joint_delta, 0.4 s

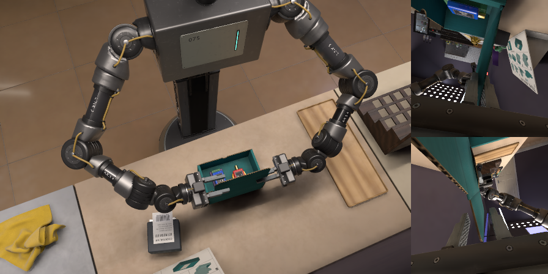R joints 48 41 -62 96 -35 30 46, 510 -73 1114, 0 98 -18, -100 0 0, 38. L joints 54 39 -90 86 -10 37 47, 505 68 1027, 0 -99 -17, 100 0 0, 8. Torso joints 909. Base. Camera 793 -231 2251, -38 12 -92, 29 96 1

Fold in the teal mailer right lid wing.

R538534477372455638430526 L499499501495501504500493 B500500500
